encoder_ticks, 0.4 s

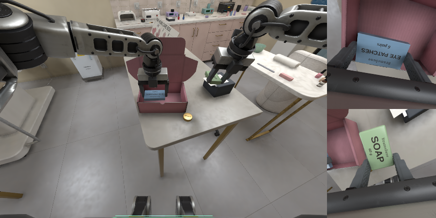R joints 106 50 -101 100 -86 76 -131, 504 -209 173, 24 11 -96, 4 -99 -10, 46. L joints 102 13 -112 77 -77 73 -118, 512 41 91, 6 0 -100, 3 -100 0, 94. Torso joints 414. Base. Head 0 49. Camera 118 0 434, 66 0 -75, 0 -100 0
3258,2614,897,3185,1069,2909,552,46,3205,2197,779,2921,1168,2878,705,94,414,0,0,2048,2049,2602

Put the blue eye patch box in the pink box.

3259,2614,897,3185,1069,2910,552,43,3130,2181,746,2898,1113,2810,709,92,414,0,0,2048,2049,2602
